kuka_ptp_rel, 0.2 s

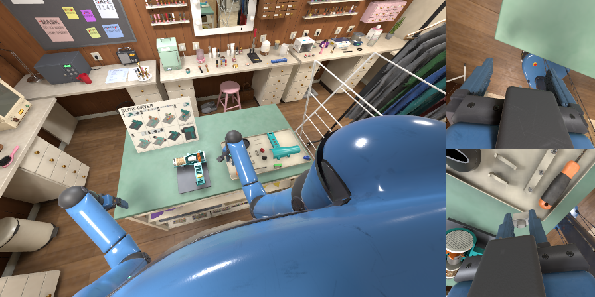R joints 5 4 104 0 -108 55, 457 -252 95, 0 -1 -100, -87 -50 0, 29. L joints 23 8 105 0 -112 -23, 441 371 121, 0 0 -100, 1 -100 0, 94. Torso joints 827. Base. Camera 94 -30 860, 50 -23 -83, -42 -91 0

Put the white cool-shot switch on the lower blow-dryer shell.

R: PTP_REL {A1 -7.62, A2 1.37, A3 -0.55, A4 -0.39, A5 -0.95, A6 -4.86}
R: GRIP(0.0)
